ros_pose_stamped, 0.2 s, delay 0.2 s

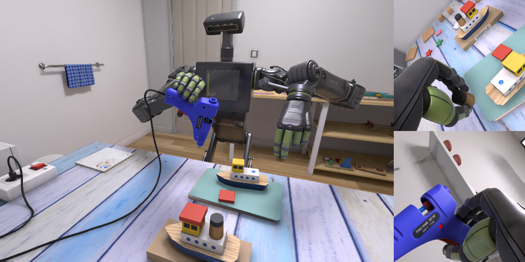R 614 30 266, 95 7 -31, 22 57 79, 39, tips 16 12 124, 21 64 125, 5 67 126, -13 69 122, -27 63 109. L 532 275 136, 1 0 -100, -99 16 -1, 18, tips 15 -28 125, 24 -61 126, 7 -62 126, -11 -43 56, -22 -42 51. Base. Camera 1061 222 370, -88 -32 -34, -34 94 0
right_pose: {position: {x: 0.6140, y: 0.0298, z: 0.2663}, orientation: {x: 0.355, y: 0.728, z: 0.297, w: 0.506}}
right_gripper: {position: 0.0389}
right_thumb: {thumb_x: 0.0164, thumb_y: 0.0117, thumb_z: 0.1244}
right_index: {index_x: 0.0208, index_y: 0.0644, index_z: 0.1248}
right_middle: {middle_x: 0.0045, middle_y: 0.0667, middle_z: 0.1258}
right_ring: {ring_x: -0.0132, ring_y: 0.0689, ring_z: 0.1225}
right_little: {little_x: -0.0272, little_y: 0.0626, little_z: 0.1091}
left_pose: {position: {x: 0.5320, y: 0.2754, z: 0.1360}, orientation: {x: -0.647, y: 0.762, z: -0.003, w: 0.003}}
left_gripper: {position: 0.0180}
left_thumb: {thumb_x: 0.0155, thumb_y: -0.0282, thumb_z: 0.1245}
left_index: {index_x: 0.0245, index_y: -0.0608, index_z: 0.1259}
left_middle: {middle_x: 0.0066, middle_y: -0.0616, middle_z: 0.1257}
left_ring: {ring_x: -0.0105, ring_y: -0.0431, ring_z: 0.0561}
left_little: {little_x: -0.0220, little_y: -0.0420, little_z: 0.0510}
base: {forward: 0.0000, left: 0.0000, turn_left: 0.000}

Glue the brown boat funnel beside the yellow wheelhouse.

right_pose: {position: {x: 0.6168, y: -0.0653, z: 0.2761}, orientation: {x: 0.374, y: 0.682, z: 0.291, w: 0.557}}
right_gripper: {position: 0.0248}
right_thumb: {thumb_x: 0.0154, thumb_y: 0.0226, thumb_z: 0.1234}
right_index: {index_x: 0.0208, index_y: 0.0614, index_z: 0.1238}
right_middle: {middle_x: 0.0045, middle_y: 0.0647, middle_z: 0.1248}
right_ring: {ring_x: -0.0131, ring_y: 0.0663, ring_z: 0.1221}
right_little: {little_x: -0.0270, little_y: 0.0624, little_z: 0.1091}
left_pose: {position: {x: 0.5385, y: 0.2202, z: 0.1161}, orientation: {x: -0.737, y: 0.676, z: -0.003, w: 0.002}}
left_gripper: {position: 0.0031}
left_thumb: {thumb_x: 0.0169, thumb_y: -0.0403, thumb_z: 0.1215}
left_index: {index_x: 0.0231, index_y: -0.0549, index_z: 0.1244}
left_middle: {middle_x: 0.0063, middle_y: -0.0558, middle_z: 0.1235}
left_ring: {ring_x: -0.0107, ring_y: -0.0433, ring_z: 0.0560}
left_little: {little_x: -0.0216, little_y: -0.0420, little_z: 0.0509}
base: {forward: -0.0001, left: 0.0002, turn_left: 0.000}
